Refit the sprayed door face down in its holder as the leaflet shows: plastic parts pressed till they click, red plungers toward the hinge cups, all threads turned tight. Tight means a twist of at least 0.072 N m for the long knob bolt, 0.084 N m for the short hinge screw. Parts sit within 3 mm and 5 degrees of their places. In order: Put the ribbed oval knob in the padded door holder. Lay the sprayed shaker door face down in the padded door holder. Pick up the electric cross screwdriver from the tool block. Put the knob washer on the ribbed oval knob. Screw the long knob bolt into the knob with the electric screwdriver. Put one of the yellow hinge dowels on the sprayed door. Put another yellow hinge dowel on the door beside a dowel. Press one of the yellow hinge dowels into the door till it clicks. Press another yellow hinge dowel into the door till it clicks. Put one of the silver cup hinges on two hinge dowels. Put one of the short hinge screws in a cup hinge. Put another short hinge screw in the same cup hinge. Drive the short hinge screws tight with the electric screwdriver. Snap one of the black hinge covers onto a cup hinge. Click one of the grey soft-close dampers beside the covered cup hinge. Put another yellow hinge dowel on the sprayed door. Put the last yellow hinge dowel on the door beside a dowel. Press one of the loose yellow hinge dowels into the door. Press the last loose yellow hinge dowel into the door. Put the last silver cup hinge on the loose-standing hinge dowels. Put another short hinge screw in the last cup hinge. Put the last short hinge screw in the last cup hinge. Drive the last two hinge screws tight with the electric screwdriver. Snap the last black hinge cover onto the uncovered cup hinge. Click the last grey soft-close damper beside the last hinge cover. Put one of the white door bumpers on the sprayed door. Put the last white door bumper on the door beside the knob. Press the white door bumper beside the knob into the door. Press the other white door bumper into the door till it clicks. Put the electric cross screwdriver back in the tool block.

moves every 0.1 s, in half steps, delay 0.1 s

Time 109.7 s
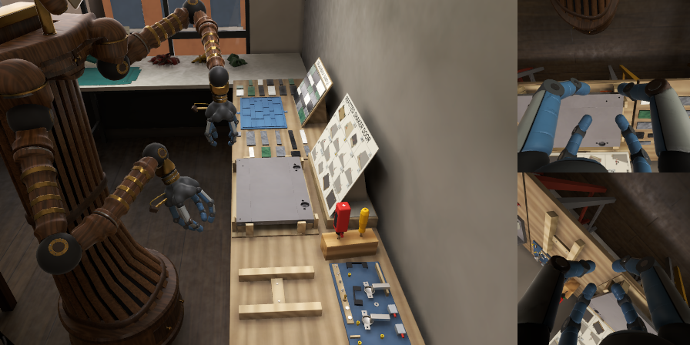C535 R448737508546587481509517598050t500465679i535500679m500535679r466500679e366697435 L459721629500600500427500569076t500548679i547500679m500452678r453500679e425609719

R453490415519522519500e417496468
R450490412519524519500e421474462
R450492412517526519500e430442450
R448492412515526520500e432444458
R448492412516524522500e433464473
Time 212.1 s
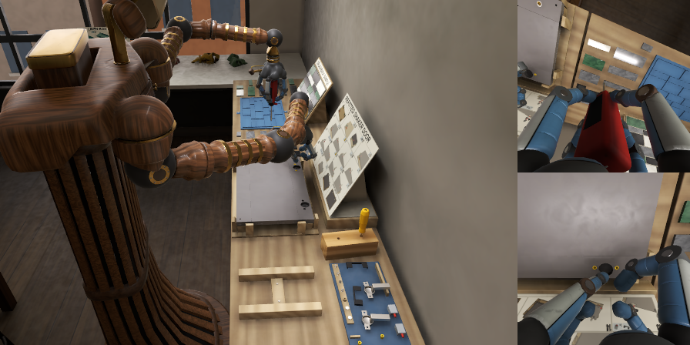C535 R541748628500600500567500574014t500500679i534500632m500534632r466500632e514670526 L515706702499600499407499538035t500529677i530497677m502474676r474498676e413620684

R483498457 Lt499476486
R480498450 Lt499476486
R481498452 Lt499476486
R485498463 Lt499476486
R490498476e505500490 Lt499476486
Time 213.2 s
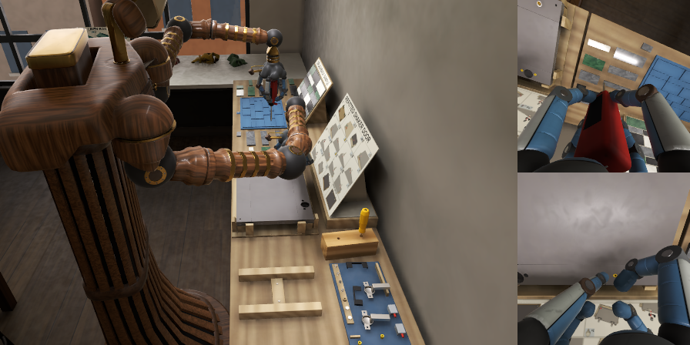C535 R536748615500600500567500574014t500500679i534500632m500534632r466500632e522676511 L515706702499600499407499538035t500529677i530497677m502474676r474498676e413620684

Rt500434511i540500544m500540544r460500544 Lt498476486
Rt500411500i559500539m500559538r441500538 Lt498476486
Rt500427491i555500519m500555518r445500518 Lt498476486
Rm500532503 Lt498476486
Rt500483493i514500498m500513499r487500499 Lt498476486
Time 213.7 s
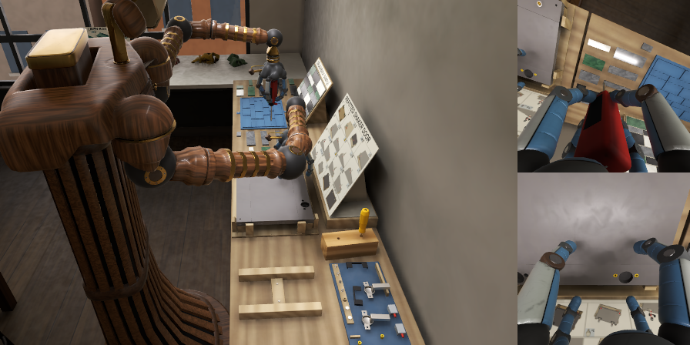C535 R536748615500600500567500574164t500408686i592500681m500592680r408500680e522676511 L515706702499600499407499538035t500529677i530497677m502474676r474498676e413620684

Rt500492497i509500499m500509499r491500499 Lt498476486
Lt498476486
Lt498476486m502535476
Lt498476486
R499490496t500501500 Lt498476486
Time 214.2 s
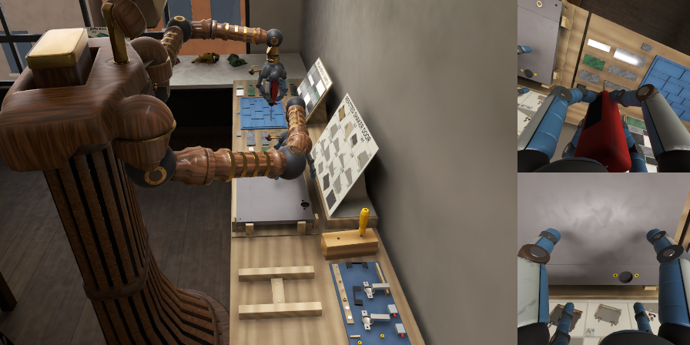C535 R536748615500600500567500574195t500389679i610500679m500610679r390500679e522676511 L515706702499600499407499538035t500529677i530497677m502474676r474498676e413620684

R499474496 Lt498476486
R499460492t500506500i494500500m500494500r506500500 Lt498476486
R500452481t500511500i489500500m500489500r511500500 Lt498476486
R501462460t500511500i490500500m500489500r511500500 Lt498476486
R505482435t500509499i490500499m500490499r511500499e526504446 Lt498476486
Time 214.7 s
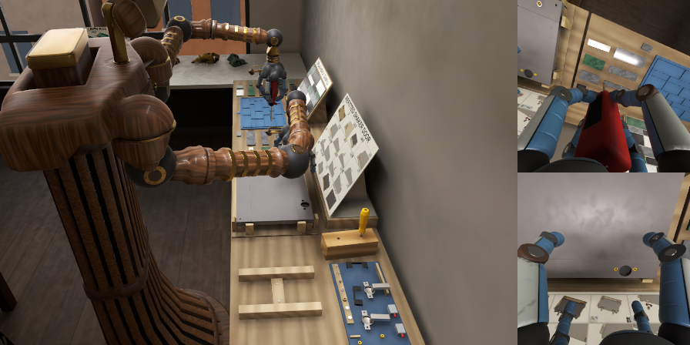C535 R536739613500600500567500574182t500399679i601500680m500601679r400500679e524674509 L515706702499600499407499538035t500529677i530497677m502474676r474498676e413620684

R508500419t500506500i490500500m500489500r511500500e527512433 Lt498476486
R510504414498502501500t500505500i490500499m500489500r512500500e522520429 Lt498476486
R508504414t500506500i489500500m500488500r512500500e516524431 Lt498476486
R506506415499502503500t500507500i489500500m500489500r512500500e515518429 Lt498476486
R506506415t500508500i488500500m500489500r512500500e513516428 Lt498476486
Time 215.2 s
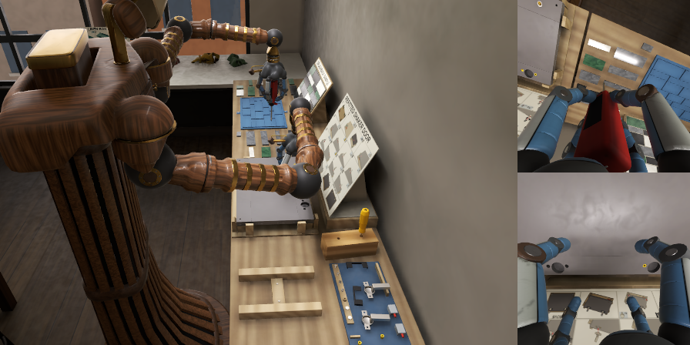C535 R539739591501600500568499574153t500411679i585500679m500583679r418500679e531678489 L515706701499600499407499538035t500529677i530497677m502474676r474498676e413620684

R508506413t500508500i489500500m500488500r512500500e511514428 Lt498476486
R510504414498502501500t500509500i488500500m500488500r512500500 Lt498476486
R510504414t500509500i488500500m500488500r512500500 Lt498476486
R510506414t500509500i488500500m500488500r512500500 Lt498476486
R513506415t500509500i488500500m500488500r512500500 Lt498476486
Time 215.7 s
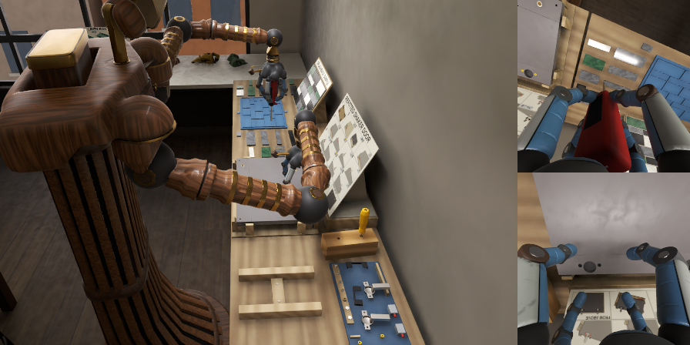C535 R542741568501600501569499573121t500424679i566500679m500565679r436500679e534683466 L515706702499600499407499538035t500529677i530497677m502474676r474498676e413620684

R517504416t500511500i488500500m500488500r512500500e497508431 Lt498476486
R518504417498502501500t500512500i488500500m500488500r512500500e497502431 Lt498476486
R520504417t500512500i487500500m500487500r512500500e493502432 Lt498476486
R520504419t500512500i487500500m500487500r512500500e489506434 Lt498476486
R522504418t500512500i487500500m500487500r512500500e488504436 Lt498476486
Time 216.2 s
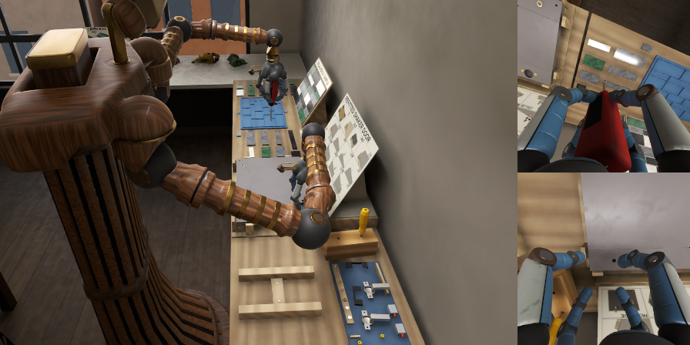C535 R547742546501600500569499572084t500442679i548500679m500546679r455500679e533686445 L515706702499600499407499538035t500529677i530497677m502474676r474498676e413620684

R522504418498502501500t500512500i487500500m500487500r512500500e486504437 Lt498476486
R522502418t500512500i493500500m500494500r506500500e484502438 Lt498476486
R522502418t500512500i494500500m500494500r506500500e483500438 Lt498476486
R522504418500502500500t500512500i496500500e481498439 Lt498476486
R522504418t500503498i492500497m500492497r508500497 Lt498476486
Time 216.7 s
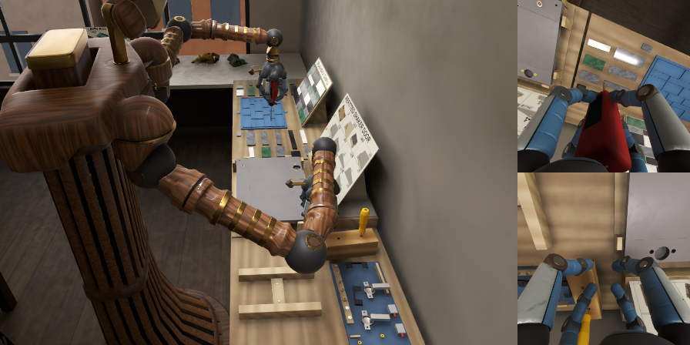C535 R554743524500600500570500572051t500462679i533500679m500533680r468500679e528687425 L515706702499600499407499538035t500529677i530497677m502474676r474498676e413620684

R522504418t500510495i481500491m500481491r518500491 Lt498476486
R523502420t500501499i498500499m500499499r501500499 Lt498476486
R523502420498502501500t500508498i493500497m500494497r506500497e478494448 Lt498476486
R523504420t500512495i487500493m500487493r513500493e478490450 Lt498476486
R525504419t500515493i481500489m500481489r519500489e476492451 Lt498476486
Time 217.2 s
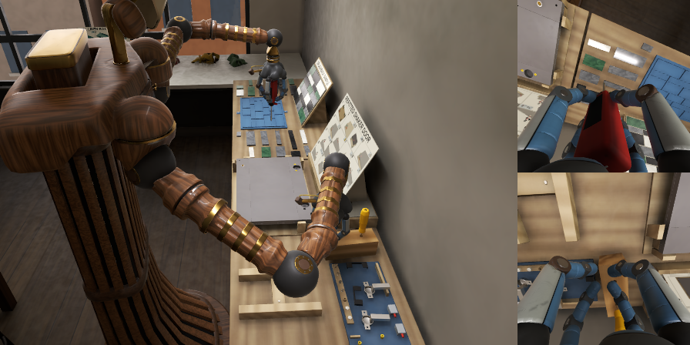C535 R560745502500600500571500571029t500473676i521500674m500521674r479500674e520687408 L515706702499600499407499538035t500529677i530497677m502474676r474498676e413620684

R527504419500502500500t500493504i513500506m500513506r487500506e476492455 Lt498476486
R529504420 Lt498476486
R530504422t500489506 Lt498476485
R530504422r493500503 Lt498476485
R532502423 Lt498476486
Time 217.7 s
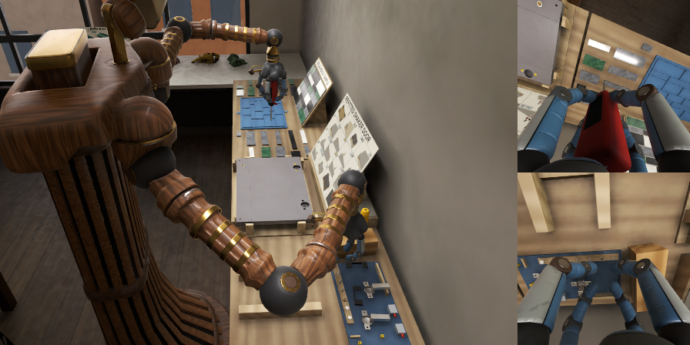C535 R569746481500600500571500570040t500469678i529500678m500529678r471500678e513685394 L515706702499600499407499538035t500529677i530497677m502474676r474498676e413620684

R535502424500502500500e484486472 Lt498476486
R535504424e487484475 Lt498476486
R534504422e486488477 Lt498476486
R535504424e487490481 Lt498476486
R534502422499502498500e490490482 Lt498476486
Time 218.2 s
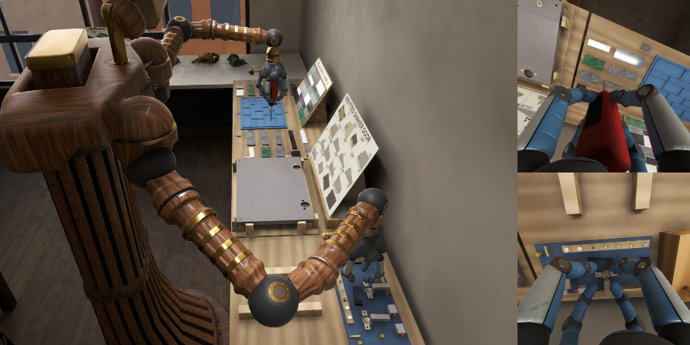C535 R579748461499600500572500569042t500469679i530500679m500530679r470500679e507683386 L515706702499600499407499538035t500529677i530497677m502474676r474498676e413620684

R534504422e490490484 Lt498476486
R535504424e493490487 Lt498476486
R532502429e497488491 Lt498476486
R527508438499502498500 Lt498476486
R520514453 Lt498476486
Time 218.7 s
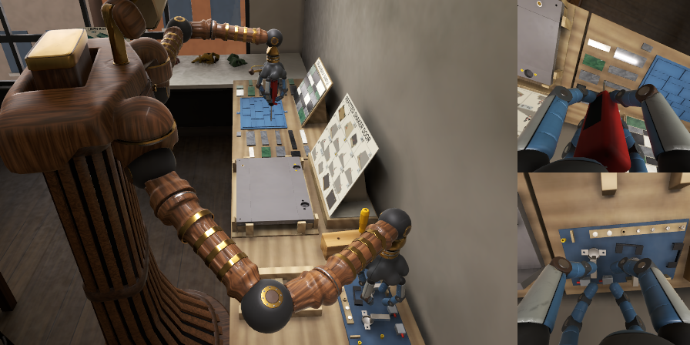C535 R588749441500600500573500569042t500469679i530500679m500530679r469500679e503680380 L515706701499600499407499538035t500529677i530497677m502474676r474498676e413620684

R511522471 Lt498476486
R504522488 Lt498476486
R499516498 Lt498476486
R497508499 Lt498476486
Lt498476486
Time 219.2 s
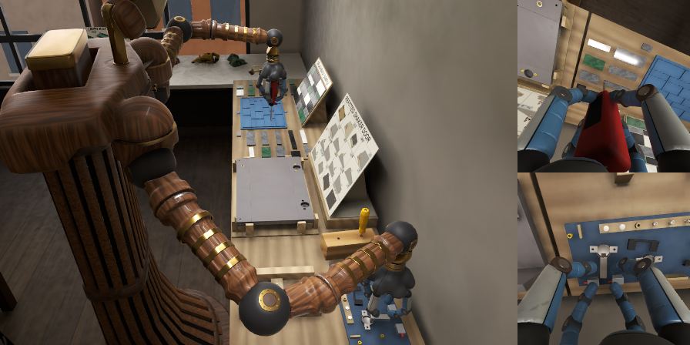C535 R591754436500600500573500568042t500469679i530500679m500530679r469500679e502681380 L515706701499600499407499538035t500529677i530497677m502474676r474498676e413620684

R497498499 Lt498476486
Lt498476486
Lt498476486
Lt498476486
Lt498476486
Lt498476486
Lt498476486
Lt498476486
Lt498476486
Lt498476486r534500478
Lt498476486
Lt498476486
R497500499 Lt498476486
Lt498476486
Lt498476486
R499500498 Lt498476486
Lt498476486
R497502499 Lt498476486
R497516499501500502500 Lt498476486
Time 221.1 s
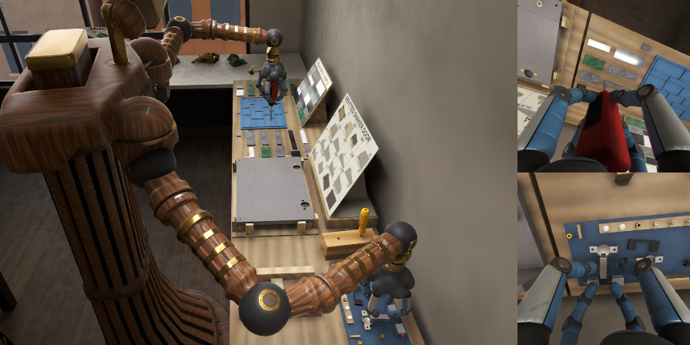C535 R591754436500600500573500568042t500469679i530500679m500530679r469500679e502682380 L515706701499600499407499538035t500529677i530497677m502474676r474498676e413620684

R497530497501502502500 Lt498476486
R497534497 Lt498476486
R497528497 Lt498476486
R497522499e505504507 Lt498476486
R497520499 Lt498476486
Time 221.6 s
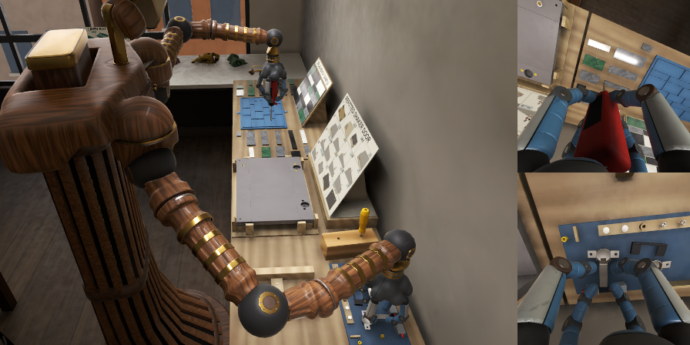C535 R591762436499600500574500568042t500469679i530500679m500530679r469500679e501685382 L515706701499600499407499538035t500529677i530497677m502474676r474498676e413620684

R497512499 Lt498476486
Lt498476486
Lt498476486
Rt500503500i498500500m500498500r503500500 Lt498476486
Rt500505500i496500500m500496500r505500500 Lt498476486
Ri496500500m500495500r505500500 Lt498476486
Rt500505500i495500500m500495500r505500500 Lt498476486
